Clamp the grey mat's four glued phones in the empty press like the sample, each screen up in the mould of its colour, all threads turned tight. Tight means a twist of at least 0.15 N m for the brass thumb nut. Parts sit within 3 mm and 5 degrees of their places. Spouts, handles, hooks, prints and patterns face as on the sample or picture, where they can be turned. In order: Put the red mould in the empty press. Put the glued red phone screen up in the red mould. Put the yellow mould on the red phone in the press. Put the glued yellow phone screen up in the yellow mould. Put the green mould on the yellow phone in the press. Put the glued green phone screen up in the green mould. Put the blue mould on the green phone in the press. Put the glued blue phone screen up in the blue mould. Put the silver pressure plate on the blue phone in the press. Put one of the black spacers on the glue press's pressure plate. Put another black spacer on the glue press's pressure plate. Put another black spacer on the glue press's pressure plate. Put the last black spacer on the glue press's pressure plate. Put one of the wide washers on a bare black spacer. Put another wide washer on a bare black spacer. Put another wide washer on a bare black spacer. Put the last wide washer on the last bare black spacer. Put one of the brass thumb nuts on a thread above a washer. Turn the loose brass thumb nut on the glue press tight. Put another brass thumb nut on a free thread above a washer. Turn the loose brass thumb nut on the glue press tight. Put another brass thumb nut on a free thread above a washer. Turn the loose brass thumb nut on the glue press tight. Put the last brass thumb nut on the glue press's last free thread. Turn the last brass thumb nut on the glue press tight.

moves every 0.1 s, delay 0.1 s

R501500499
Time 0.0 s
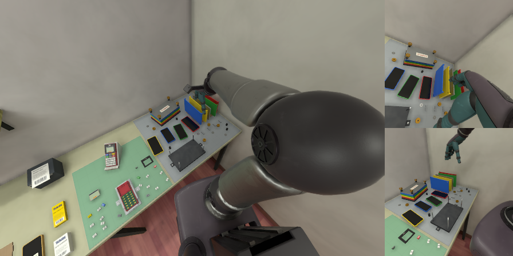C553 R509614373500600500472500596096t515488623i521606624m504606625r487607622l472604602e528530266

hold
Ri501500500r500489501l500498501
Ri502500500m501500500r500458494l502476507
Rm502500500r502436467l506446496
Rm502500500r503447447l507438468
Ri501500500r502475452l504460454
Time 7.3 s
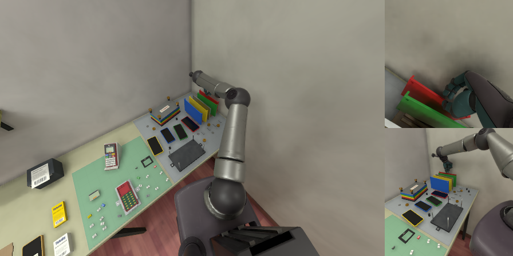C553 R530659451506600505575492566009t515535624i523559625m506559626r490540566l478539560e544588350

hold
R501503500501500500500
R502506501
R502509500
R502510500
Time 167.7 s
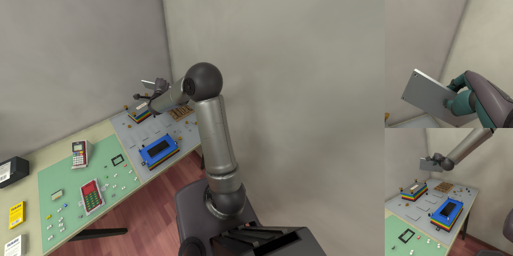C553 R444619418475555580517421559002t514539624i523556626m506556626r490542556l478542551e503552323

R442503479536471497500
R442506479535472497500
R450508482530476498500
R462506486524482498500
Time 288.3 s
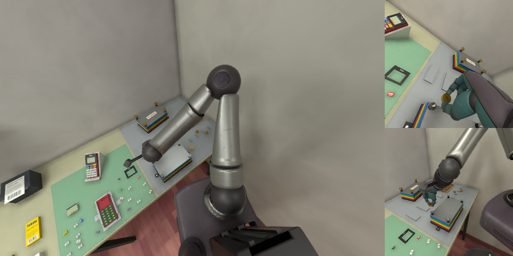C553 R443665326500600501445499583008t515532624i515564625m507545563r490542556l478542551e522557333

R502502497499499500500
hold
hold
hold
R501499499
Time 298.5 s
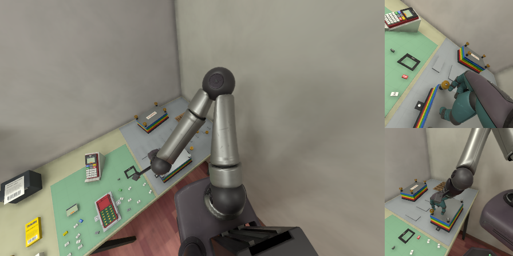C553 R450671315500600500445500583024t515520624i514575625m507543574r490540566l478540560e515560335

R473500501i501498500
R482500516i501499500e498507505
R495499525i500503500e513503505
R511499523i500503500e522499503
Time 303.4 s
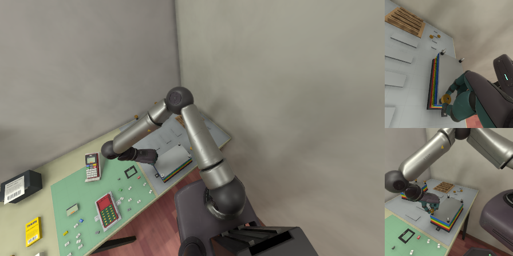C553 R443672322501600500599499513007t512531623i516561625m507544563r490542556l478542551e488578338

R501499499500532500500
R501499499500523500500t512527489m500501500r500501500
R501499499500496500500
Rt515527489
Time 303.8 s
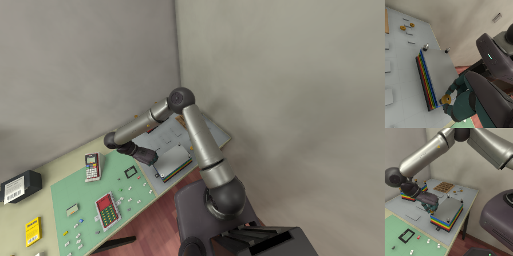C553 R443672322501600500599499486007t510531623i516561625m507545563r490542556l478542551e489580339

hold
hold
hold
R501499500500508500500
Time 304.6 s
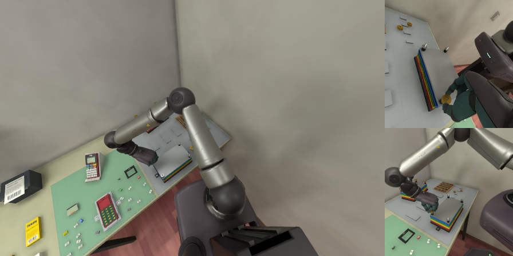C553 R443672322501600500597499476008t512530623i516561625m507545563r490543556l478542551e490580339

R501499500500520501500
R501499500500514501500t515528489
hold
R501499499500503500500
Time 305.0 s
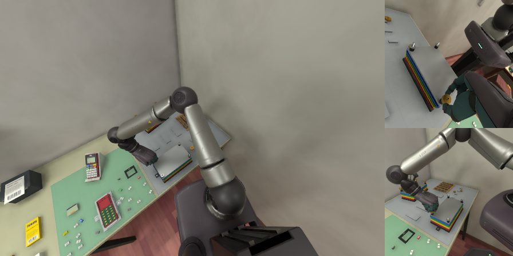C553 R443672322501600500591499459008t512530623i517561625m507545563r490543556l478542551e492580341

Rt516528488
hold
Rt513521492i502481492
Rt505507498i500493498
Rt500499500i500501500
Rt500497500i500503500
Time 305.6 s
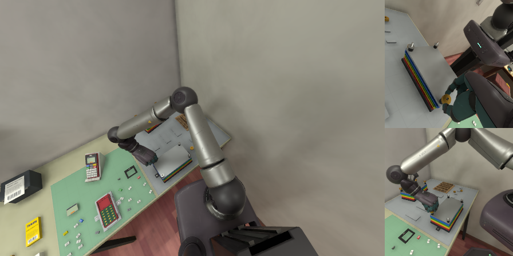C553 R443672322501600500591499459009t511529623i517562625m507545563r490543556l478542551e492580341

Rt501495500i500505500
Rt503491500i499509500m500499505r500500503l500498504
Rt503493501i498509500m500498507r500499504l500499503
Rt503496501i498505500m499499508r500498507l501498506
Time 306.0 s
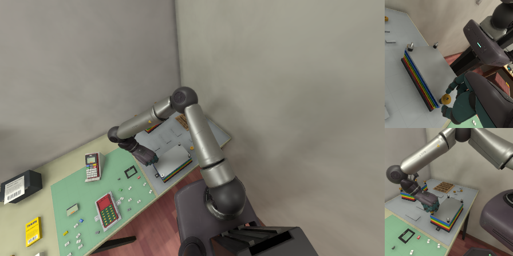C553 R443672322501600500591499458021t513522624i517571625m507544567r490542558l478540554e492580341

Rt502500501m499500506r500499504l501499504
Rm500500505r500501504l500500503
R502499500500499500500t501499500i500501500m500500502r500500502l500500502
R502496500500494500500t500499500m500500502r500500502
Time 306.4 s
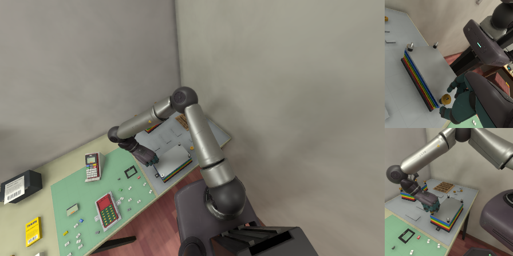C553 R443672322501600500591499458022t515521625i515573625m506543573r490542564l478540558e492580341

R501491500500488500500
R501485499500479500500r500499501l501500501
R503480499500473500500r500499501
R512479505500474500500
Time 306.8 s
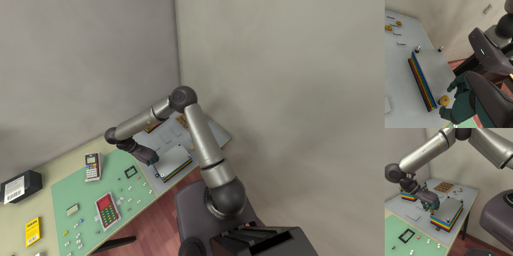C553 R443668322501600500598499479024t515520625i515574625m506544574r490541565l479539559e491577339

R524480512500479500500r500500501
R542486523500479500500r500500501
R555491530500475500500
R564496535500470500500e558476502
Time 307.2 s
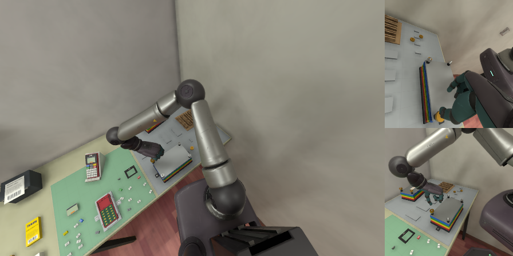C553 R455663329501600500600499508024t515520625i515574625m506544574r490540566l479539559e503569338

R566498535500466500500e563476498
R566499536500461500500e568475491
R566500535500457500500e573474483
R564503535500452500500e577475475
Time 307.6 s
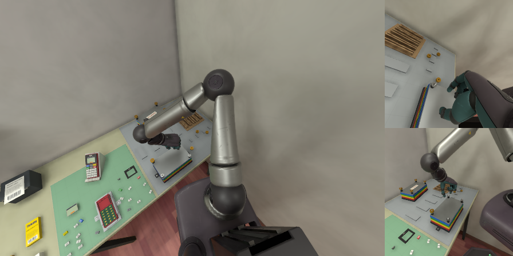C553 R478662343500600500586500551024t515520625i515574625m506544574r490540566l479539559e526560336

R560508532500449500500e578480470
R549521526501447500500e569492476
R537536518501447500500e559508488
R521551509500450500500e545528508
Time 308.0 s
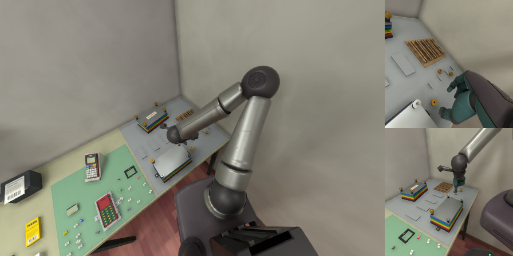C553 R496669353500600500539500592024t515520625i515574625m506544574r490540566l479539559e551557328

R508559502500457500500e533542524
R501552499500471501500e520545528
R499538498500484501500e510537523
R499521498
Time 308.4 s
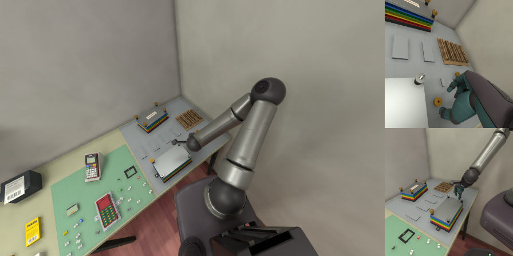C553 R498687354500600499499501600024t515520625i515574625m506544574r490540566l479539559e560570335

hold
hold
hold
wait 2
R500505500
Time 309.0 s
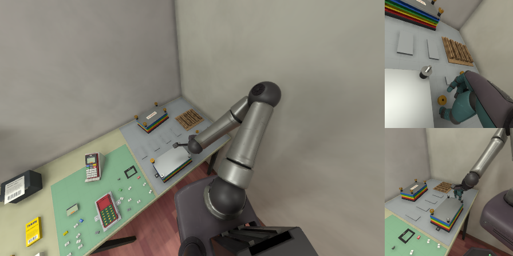C553 R498689353500600500497500600024t515520625i515574625m506544574r490540566l479539559e560573337

R501510500
R501512500
R501510500
R500506499
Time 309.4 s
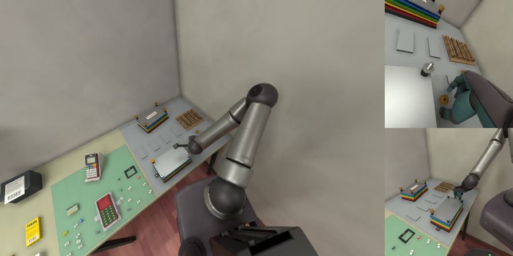C553 R498693354500600500497500600024t515520625i515574625m506544574r490540566l479539559e560577339

hold
R500501499
hold
hold
Rt500506500i500496500
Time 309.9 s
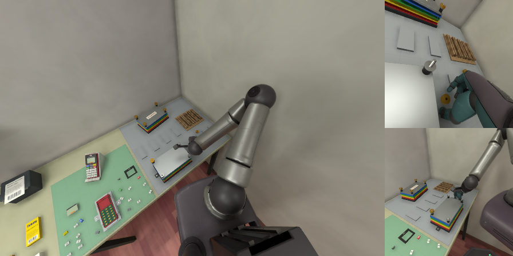C553 R498694354500600500497500600024t515520625i515574625m506544574r490540566l479539559e560578340

hold
Ri500496500
Rt500505500i499496500
Rt500504500i499496500
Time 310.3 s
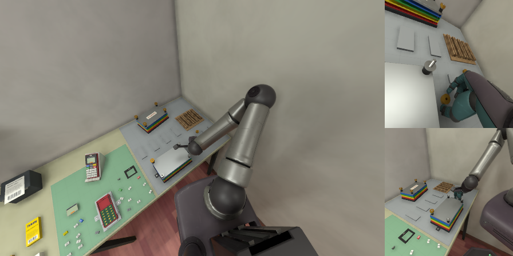C553 R498694354500600500497500600015t515526625i515570625m506544574r490540566l479539559e560578340

Rt500505500i500496500
Rt500505500i500495500
Rt500505500i500495500
Rt500503499i500497499
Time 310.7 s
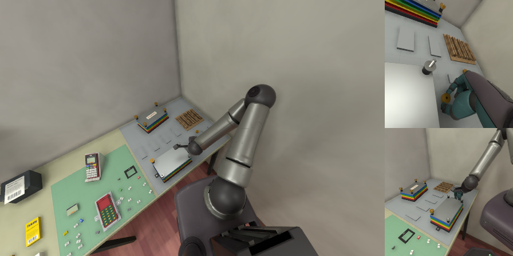C553 R498694354500600500497500600010t515530625i515566626m506544574r490540566l479539559e560578340

Rt500508497i501492497m500500498r500500498l500500499
Rt501514495i502487495m500500497r500500497l500500497
Rt501515495i502486496
R500498499i502486496m500500497r500500497
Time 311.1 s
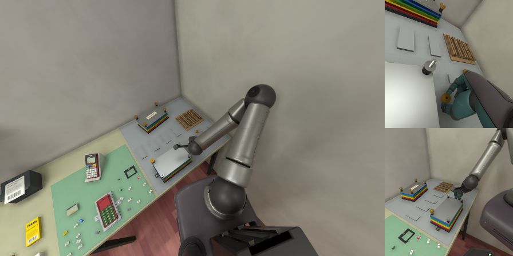C553 R498694354500600500497500600007t515532624i515565625m506544572r490540564l479539557e560578340

R500493499t501512496i502489497m500500497r500500497l501501498
R500485499500502500500t500506499i501494499m500500497l501501498
R501468500500510500500m500500497r500500497l501501498e496470482
R501452500500518500500m500500497l500500498e492457473
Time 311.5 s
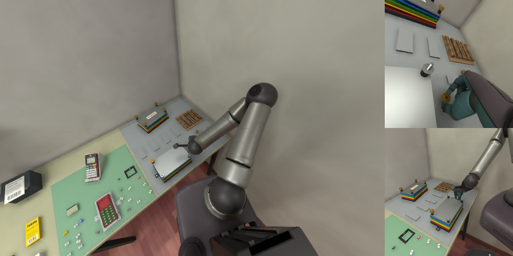C553 R498689354500600500501500600008t515531624i515565625m506544568r490540561l479540555e559572337

R500441497500526500500m500500497r500501497l500500498e487449465
R500438491500531500500t501507498i501492498m500500497l500500498e482449462
R499446475500536500500t501509497i501491497m500500497r500501498l500501498e476458469
R498458460500538500500t502511497i502489497m500501498
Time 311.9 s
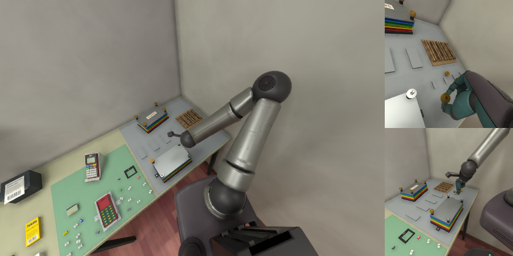C553 R498668351500600500536500593008t515531624i515565625m506544565r490541558l479541552e554555325

R498477447499536500500t502513496i502488496m500501498r500501498
R499492443499531500500t502514495i502486496l500501499
R500505456499522499500t501516495i502485495r499501499
R500512474500513499500r499501499
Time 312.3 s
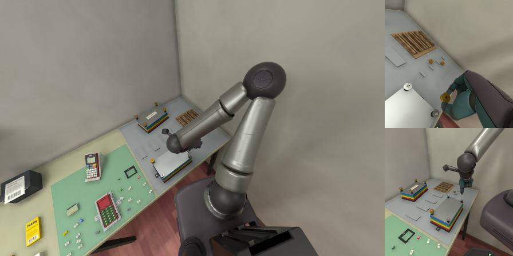C553 R497663334499600500569500573007t515532624i515564625m506545563r490542556l478542551e542550324

R501511489t501515495
Rt501512496i502488496
Rt501507498i501493498r500501500
Rt501505499i501494499
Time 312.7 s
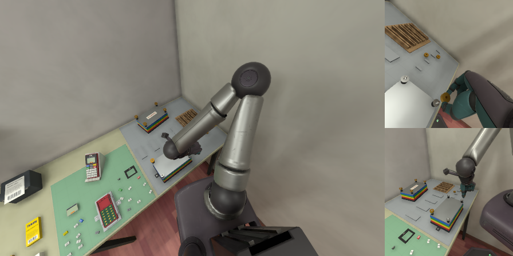C553 R497666331500600500572500569008t515532624i515565625m506545563r490543556l478542551e538553327

hold
Ri501494499m500500501
Rt500507498i501493498l500499501
R499500499
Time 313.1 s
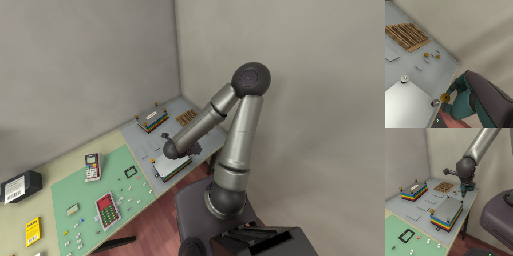C553 R497666331500600500572500569009t515531624i515565625m506545563r490543556l478542551e538553327

R498501499
R496501498
R495501498
R495501498
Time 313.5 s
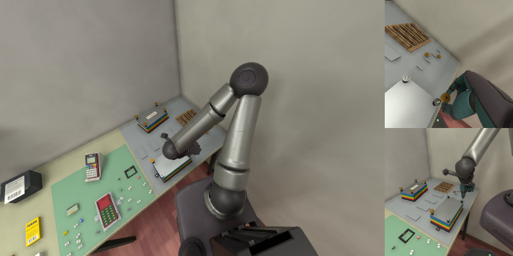C553 R496667331500600500572500569009t515531624i515565625m506545563r490543556l478541552e537553329

R496501499
R497501499
R498501499
R499502499
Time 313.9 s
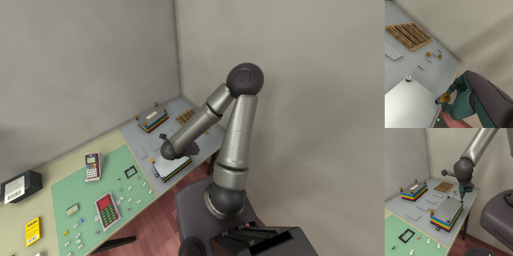C553 R494667331500600500572500569009t515531624i515565625m506545563r490543556l478541552e535554330

R500504499
R501505499
R501505499
R501499499t501509498i501492498
